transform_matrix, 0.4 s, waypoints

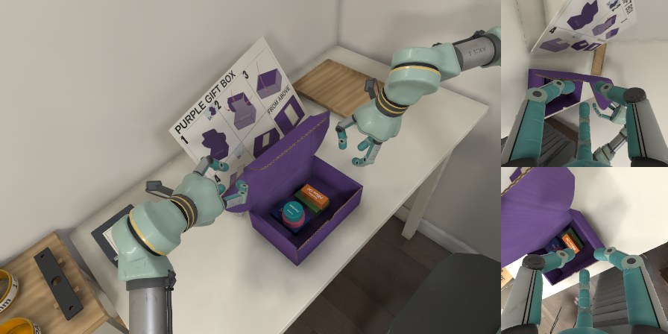R 501 -139 183, 31 15 -94, -88 -33 -34, 35, tips 0 -26 147, 22 13 146, -22 13 146. L 602 143 254, 33 -78 -53, 60 -27 76, 35, tips 0 26 147, 23 -13 146, -22 -13 146. Base. Camera 210 345 798, 54 -36 -76, -67 -73 -13
right matrix: 0.360 -0.880 0.311 0.501 -0.933 -0.329 0.147 -0.139 -0.027 -0.343 -0.939 0.183; gripper: 0.035; thumb: 0.000 -0.026 0.147; index: 0.022 0.013 0.146; middle: -0.022 0.013 0.146
left matrix: 0.732 0.598 0.326 0.602 0.565 -0.265 -0.782 0.143 -0.381 0.757 -0.532 0.254; gripper: 0.035; thumb: 0.000 0.026 0.147; index: 0.023 -0.013 0.146; middle: -0.022 -0.013 0.146
base: 0.000 0.000 0.000

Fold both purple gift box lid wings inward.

right matrix: 0.614 -0.721 0.322 0.561 -0.789 -0.555 0.264 -0.173 -0.012 -0.416 -0.909 0.228; gripper: 0.036; thumb: 0.000 -0.026 0.146; index: 0.022 0.013 0.147; middle: -0.023 0.013 0.147
left matrix: 0.732 0.603 0.317 0.607 0.656 -0.498 -0.568 0.143 -0.185 0.624 -0.760 0.245; gripper: 0.036
